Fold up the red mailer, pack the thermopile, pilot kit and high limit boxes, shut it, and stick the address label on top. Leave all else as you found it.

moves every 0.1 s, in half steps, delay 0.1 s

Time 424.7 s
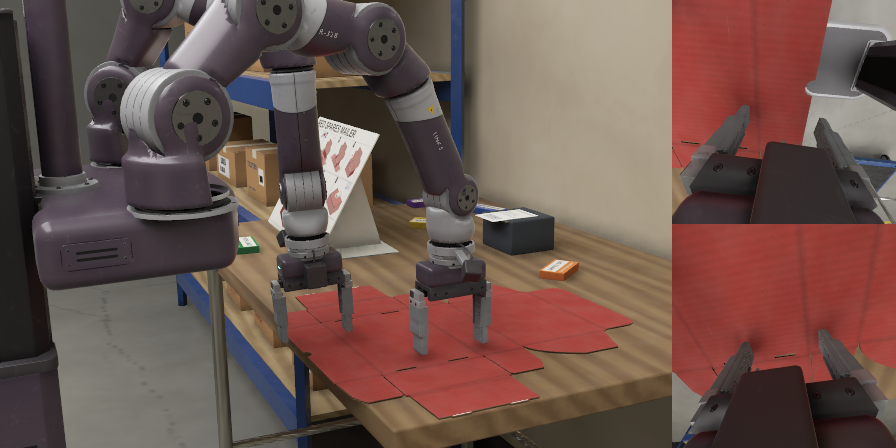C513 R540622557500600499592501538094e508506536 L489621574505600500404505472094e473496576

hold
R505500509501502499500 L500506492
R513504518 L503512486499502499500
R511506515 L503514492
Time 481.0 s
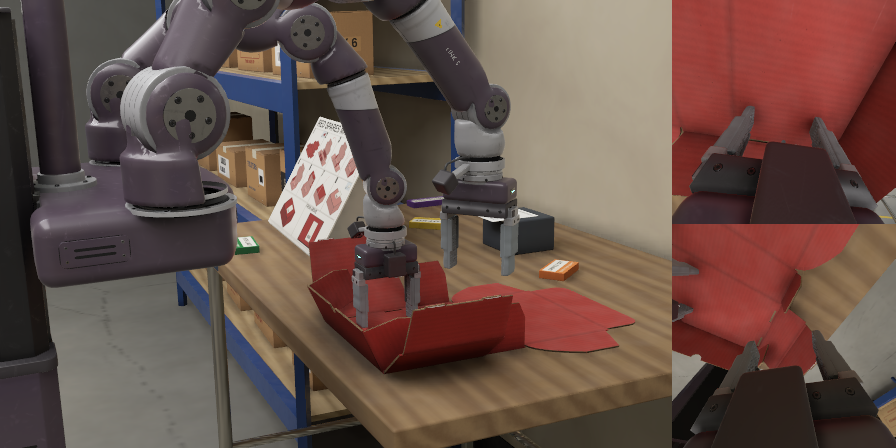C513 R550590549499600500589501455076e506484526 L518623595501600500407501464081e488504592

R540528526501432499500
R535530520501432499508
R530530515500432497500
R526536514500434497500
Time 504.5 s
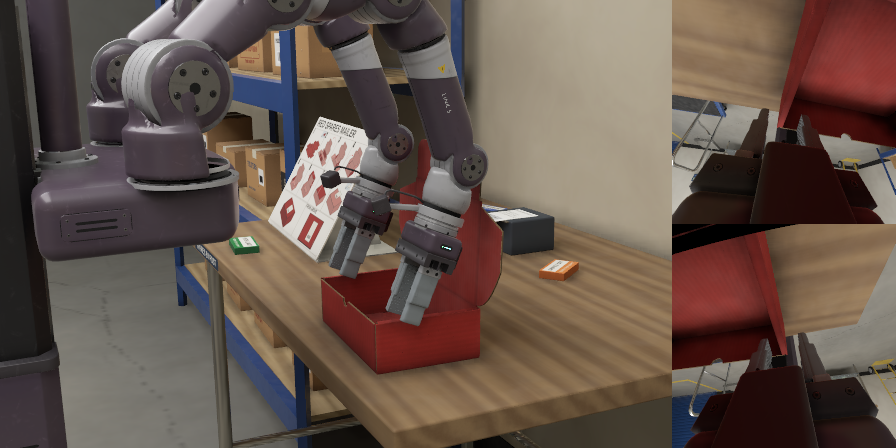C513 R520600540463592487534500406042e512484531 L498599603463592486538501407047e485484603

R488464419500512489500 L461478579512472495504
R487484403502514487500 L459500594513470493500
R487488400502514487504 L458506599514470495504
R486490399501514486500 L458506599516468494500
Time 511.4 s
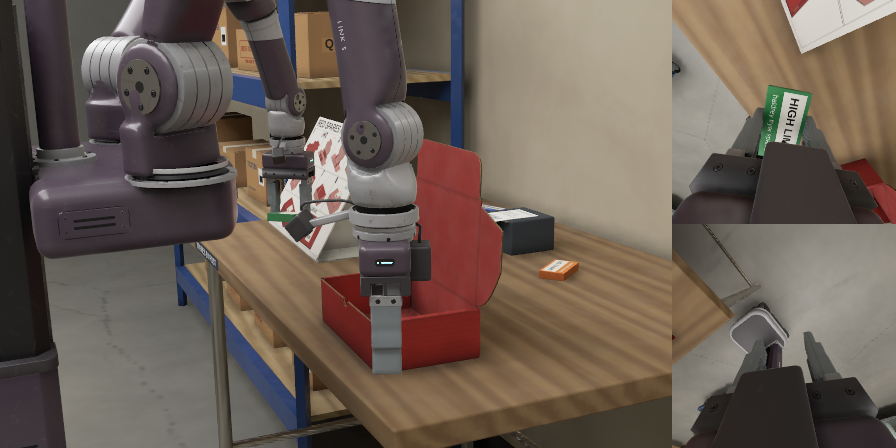C513 R510587460500600500495500400055e494463471 L475595671500600503594501466055e454479641

L550494397497532500500
L548496399497532500500
L548498396497532500500
L550498397499532499500
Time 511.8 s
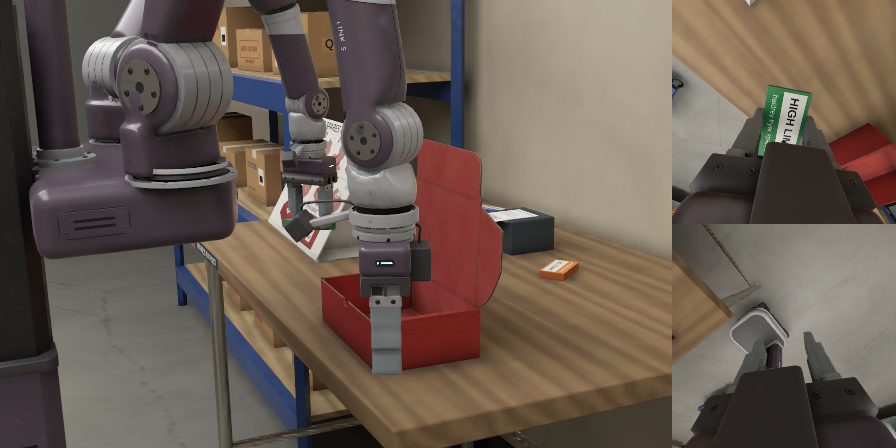C513 R510587460500600500495500400055e494463471 L486594650500600502584501445055e463475630

L548498399497532500500
L547498400497530500500
L547496400499530499500
L547498400500528497500
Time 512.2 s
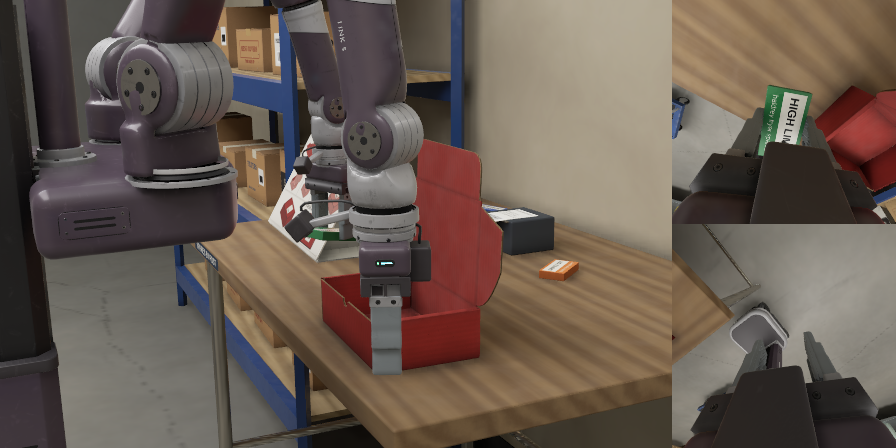C513 R510587460500600500495500400055e494463471 L497594628500600502569501428055e472474616

L547498397500524494500
L547500397503522492500
L545500399503520489500
L544502397503518489500
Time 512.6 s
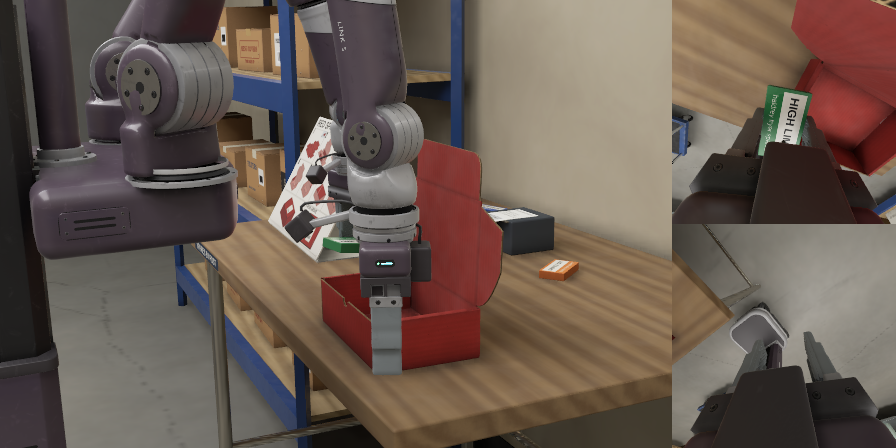C513 R510587460500600500495500400055e494463471 L508594607504600504555501417055e478474600

L546502396503518489500
L546502396503518489500
L543502398503518489500
L541508400503518489500
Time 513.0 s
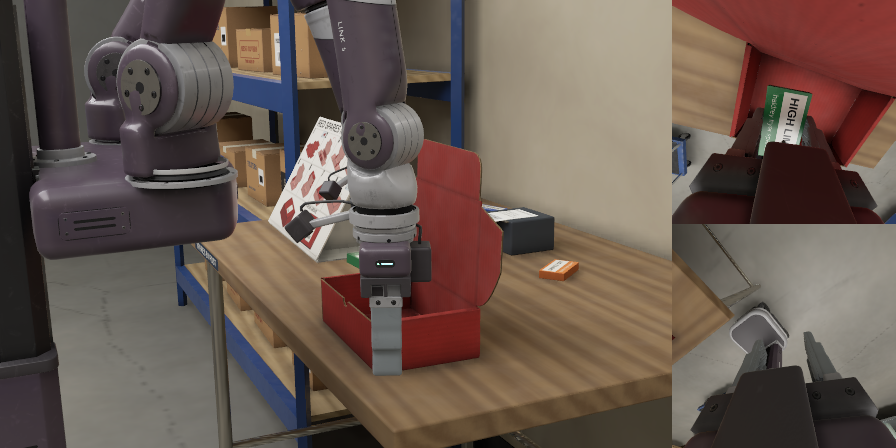C513 R510587460500600500495500400055e494463471 L518595585513599507544501410055e480476584

L540520404505516490500
L528552430502512493500
L517584460500508494500
L505596485
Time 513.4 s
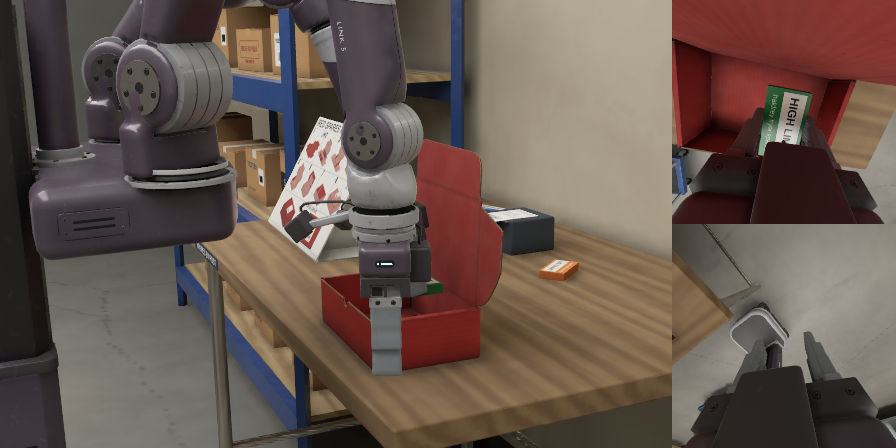C513 R510587460500600500495500400055e494463471 L526606567519598508535502406055e483489570

L500590497
L497568500
L497544500
L497520500
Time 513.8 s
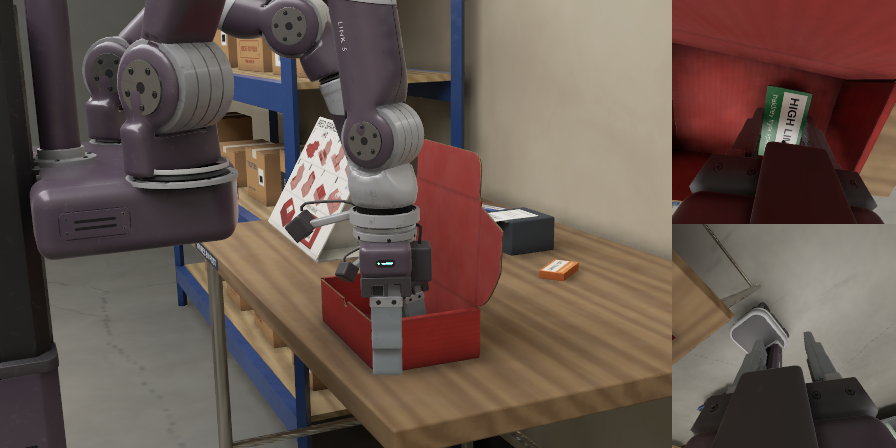C513 R510587460500600500495500400055e494463471 L527620566519598508534501406055e485501569

hold
L499502501
hold
L499498501500500500500
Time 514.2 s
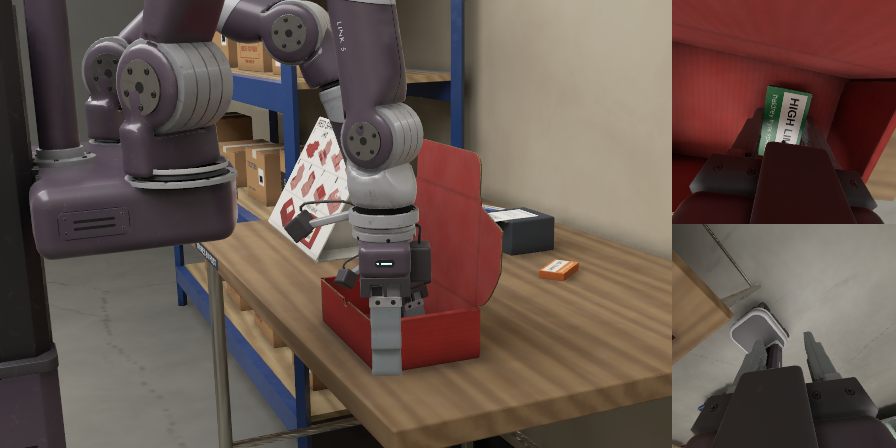C513 R510587460500600500495500400055e494463471 L526622566520598507534500406055e485504569

hold
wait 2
L499498501500500500515
hold
hold
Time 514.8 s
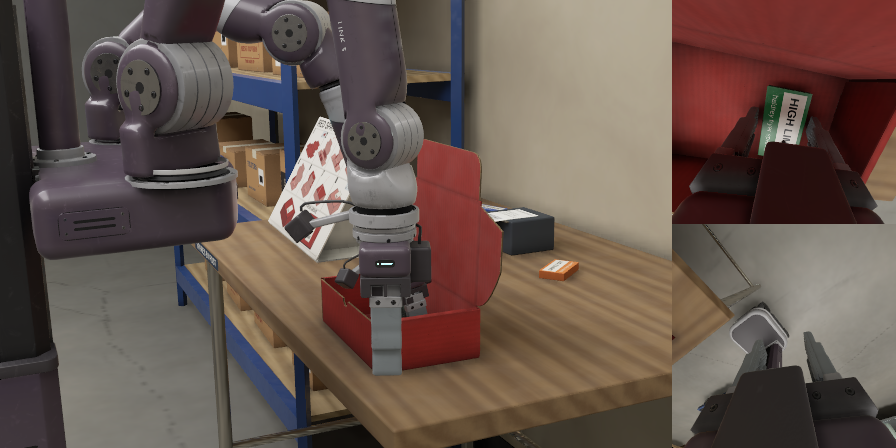C513 R510587460500600500495500400055e494463471 L527622566520598508534500406070e485504569

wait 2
L497482500
L497458500
L499430501
L499408501
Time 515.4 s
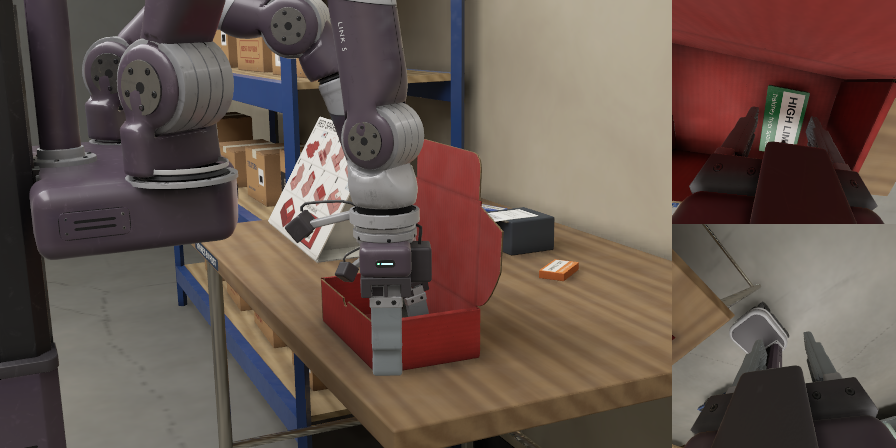C513 R510587460499600500495500400055e494463471 L527618566520598508534500406070e485500569

L494402514
L484410533500500503504
L475436561498502507500
L467470585498502510503
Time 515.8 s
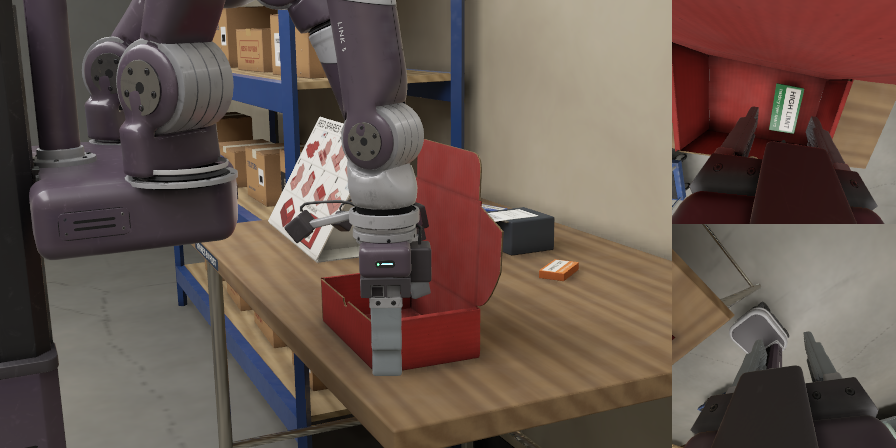C513 R510587460499600500495500400055e494463471 L525596571519598507534500406074e480479575

L463490599498502510500
L462494603498500510503
L460496602498500507500
L459496600498502507500
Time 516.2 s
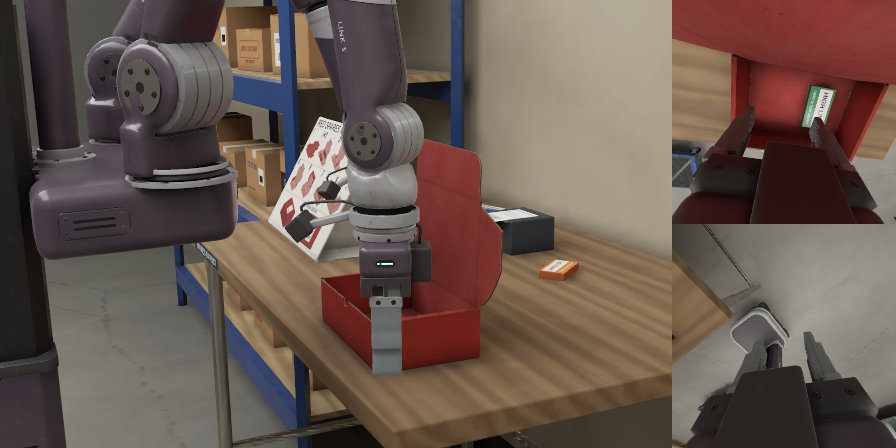C513 R510587460499600500495500400055e494463471 L517594591513599505532500405080e480474589

L460496602500502508500
L460496602498500510505
L460496602498500510500
L459498603500502508503
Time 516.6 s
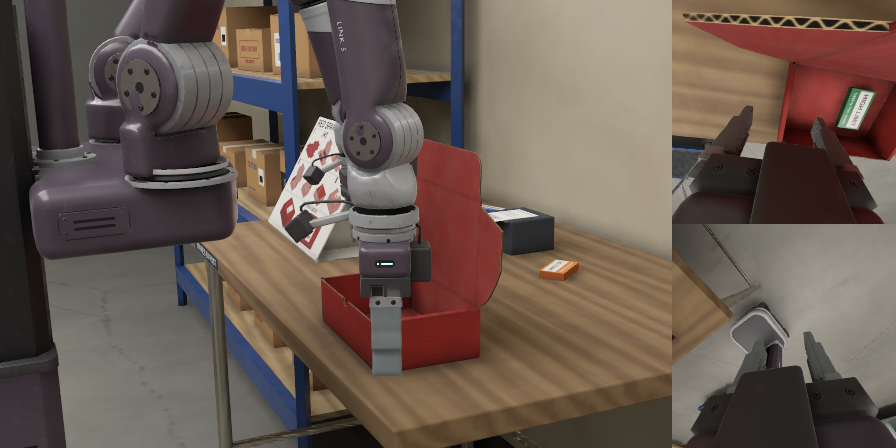C513 R510587460500600500495500400055e494463471 L510594610508600503531500405085e478473601

L460498599500502508500
L463496593498500507500
L470496577500500506500
L478498556500500506500
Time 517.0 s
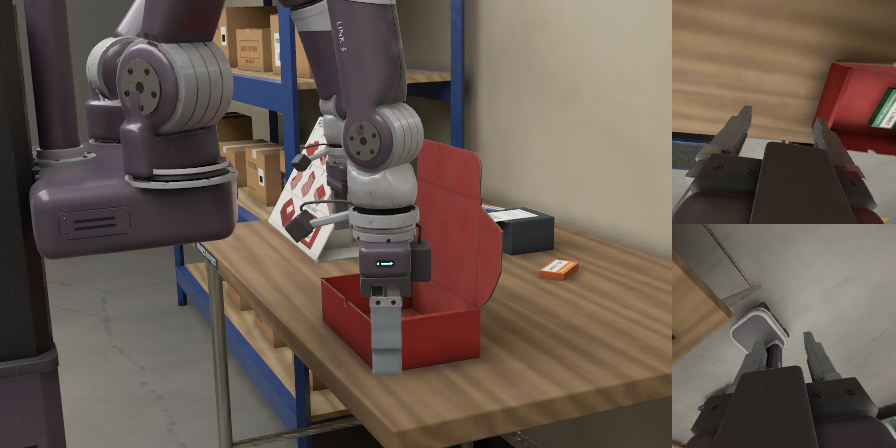C513 R510587460500600500495500400055e494463471 L502593630503600501530500405088e473474615

L487500531
L494500511
hold
L497498500
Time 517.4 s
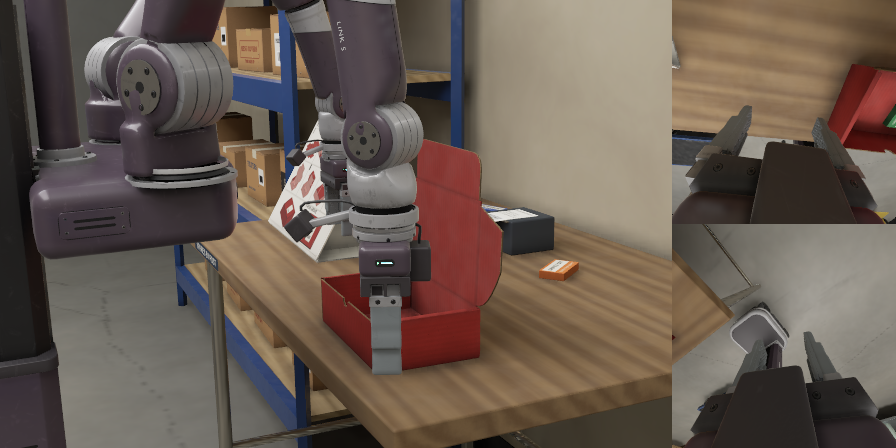C513 R510587460500600500495500400055e494463471 L499593638500600500530500405088e472475620

hold
hold
hold
L497500503
hold
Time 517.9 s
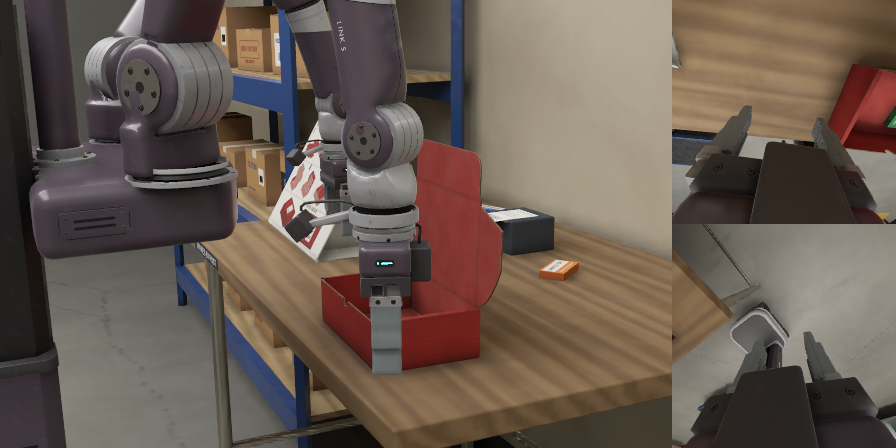C513 R510587460500600500495500400055e494463471 L499593638500600501530500405088e472475620

hold
hold
B500501499
B501506496
B503513490
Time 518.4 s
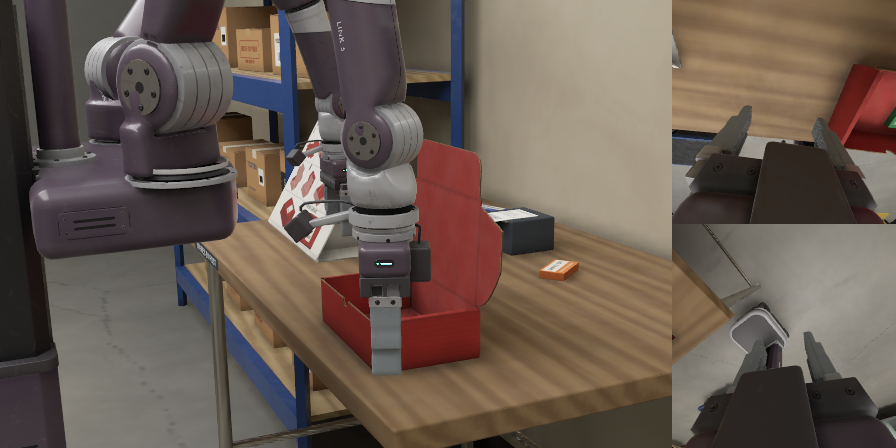C513 R510587460500600500495500400055e494463471 L499593638500600501530501405088e472475620

B504522484
B505530478
B507537472
B509544467
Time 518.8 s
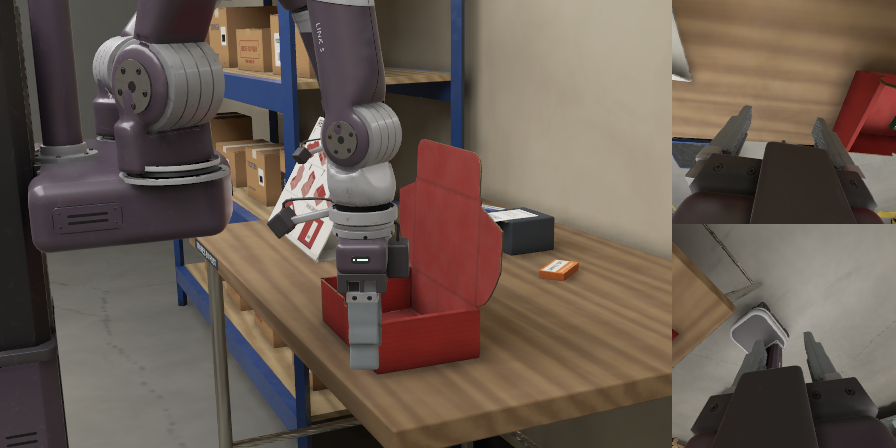C513 R503587466500600500489500401055e489463477 L503593644500600501525501403088e474475627

B510550463
B512555459
B513560455
L500500503 B514564452
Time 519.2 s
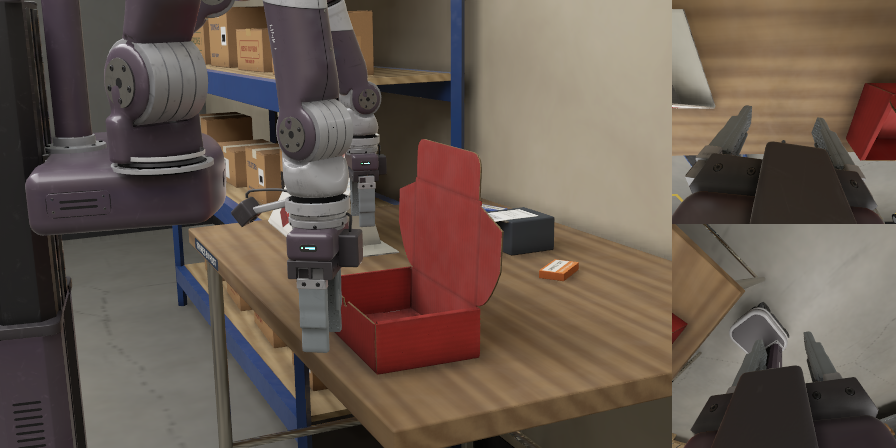C513 R491587479500600500478500402055e479463491 L511593656500600501513501401088e480475642

B515567449
B515569448
B515570447
B515570447
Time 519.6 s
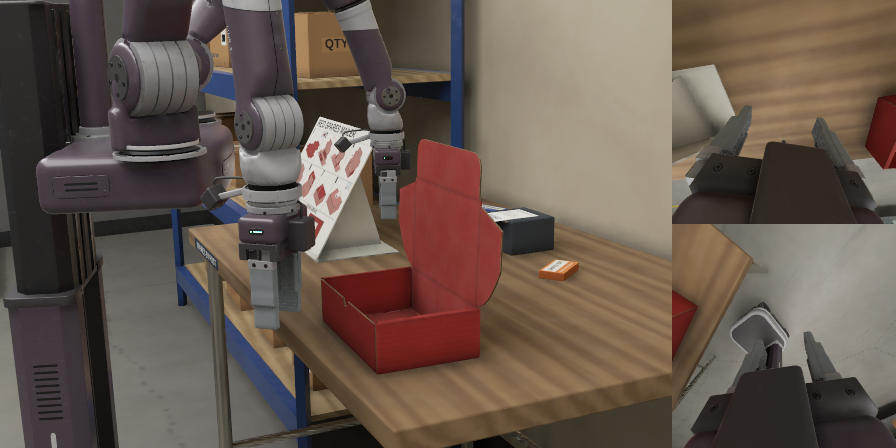C513 R478587499500600500463500407055e468463511 L524593671500600501498501400088e491475660

B516569448
B515567450
B514565452
B513561455
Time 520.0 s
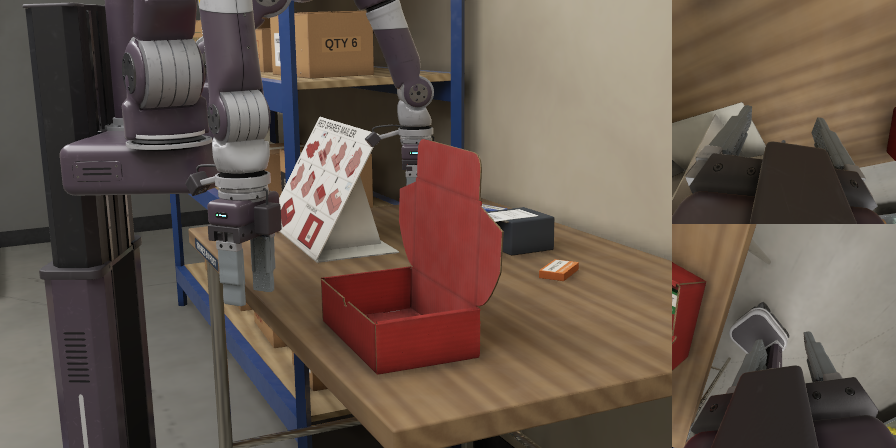C513 R467587521500600500449500414055e459463535 L540593684500600500483500402088e506475678

B512557457
B511551461
B509545466
B508539471
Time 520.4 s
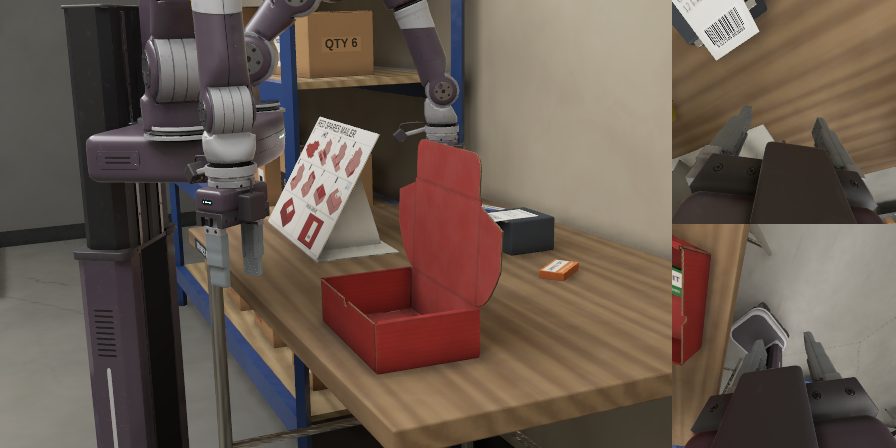C513 R462587539500600500439500421055e455463555 L554593692500600500471500404088e519475691

B506531477
B504524482
B503516488
B502508494
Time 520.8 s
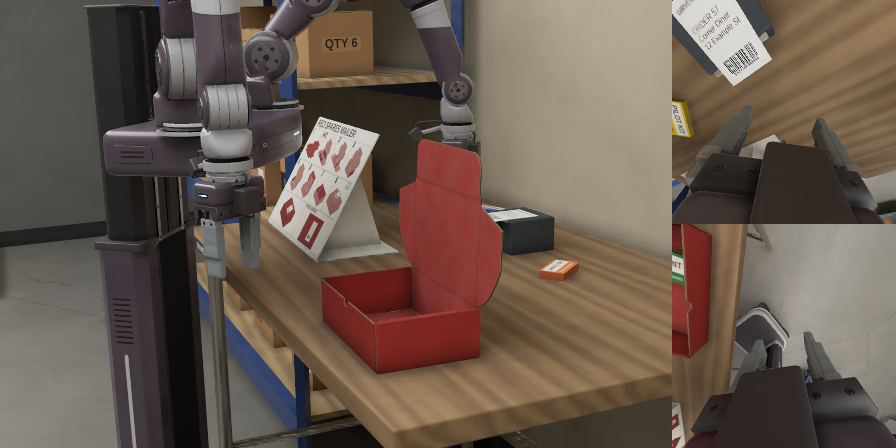C513 R459587550500600500434500425055e453463568 L562593696500600500464500407088e529475698

hold
hold
hold
hold
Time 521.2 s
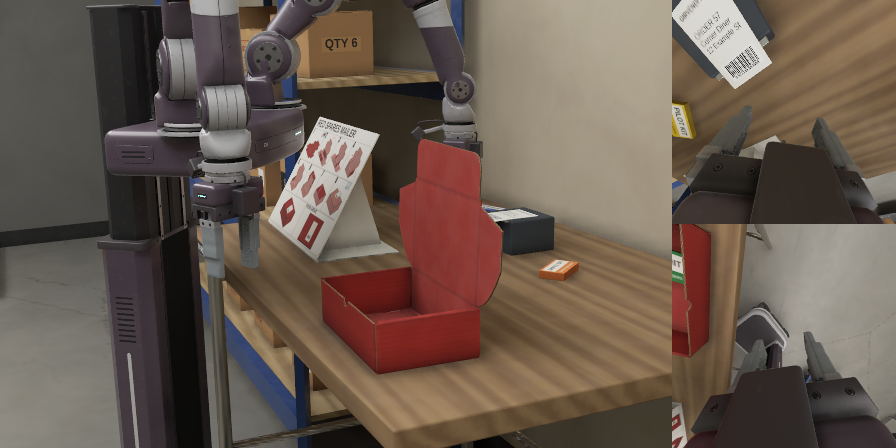C513 R459587549500600500434500425055e454463568 L562593695500600500464501407088e529475698

hold
hold
hold
hold
L502500523
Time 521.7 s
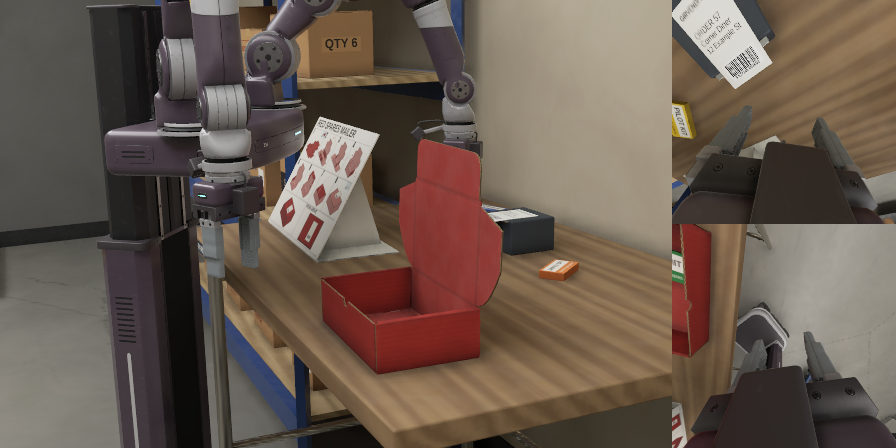C513 R459587550500600500434500425055e454463568 L562593695500600500464500407088e529475698

L509500549
L515502576
L516504594
L515504603
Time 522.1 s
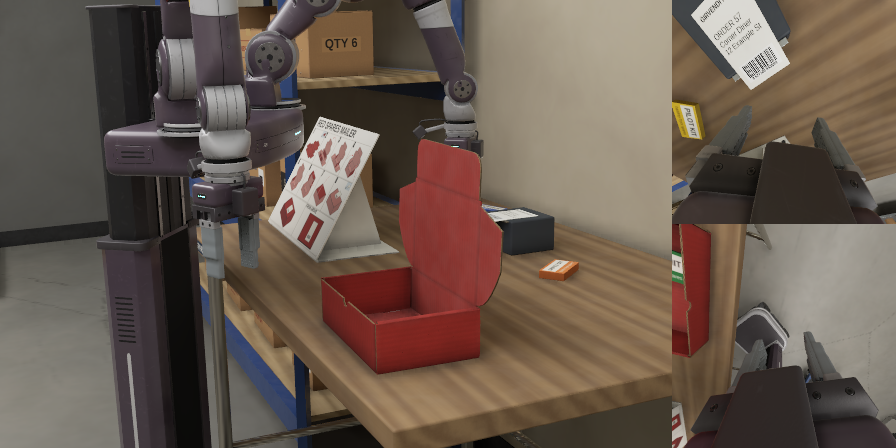C513 R459587549500600500434500425055e454463568 L564594704500600500464500407088e530476705

L508504604
L497508603
L484510601
L474512602
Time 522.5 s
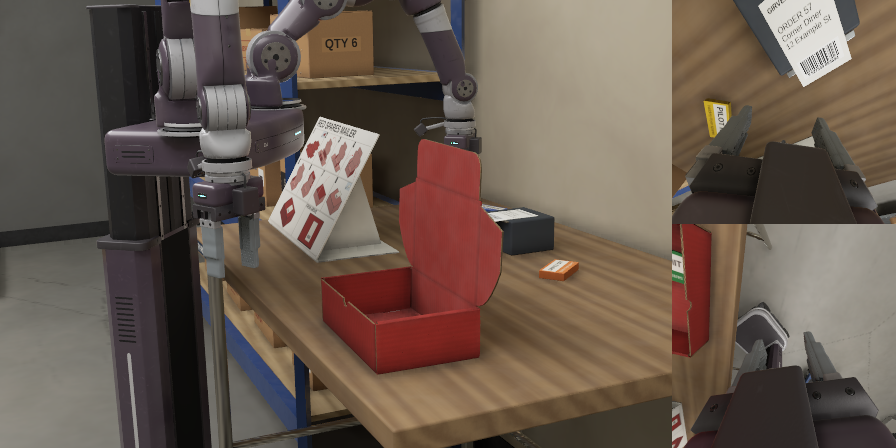C513 R459587550500600500434500425055e454463568 L566595726500600500464500407088e531479719

L469512602
L467514601501500501500
L469514599
L470514595
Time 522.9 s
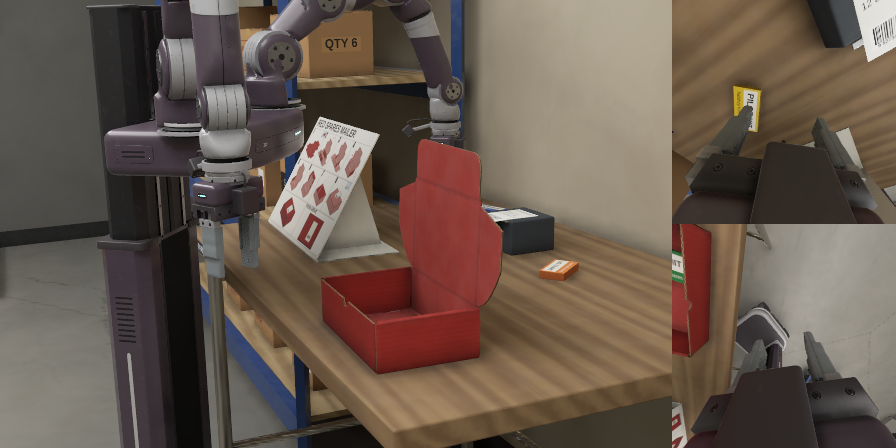C513 R459587550500600500434500425055e454463568 L560598748500600499464499407088e528482733

L471512589
L477508570
L482506546
L492502524
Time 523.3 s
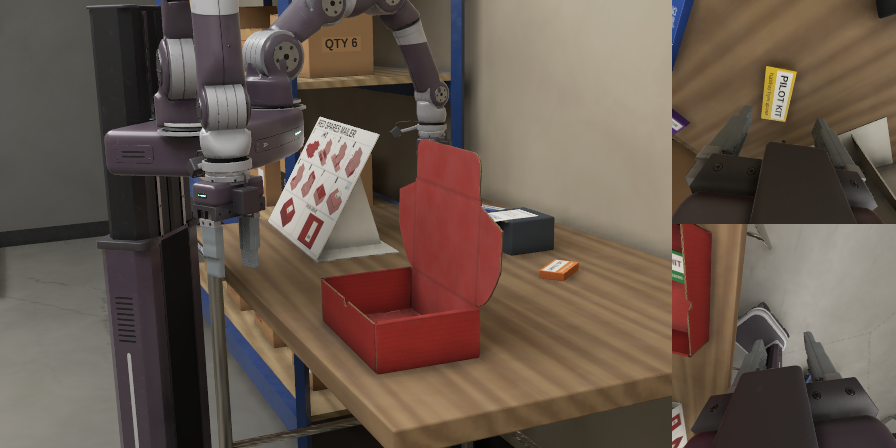C513 R459587550500600500434500425055e454463568 L554601766500600499464499407088e524486745

hold
hold
hold
L497498500
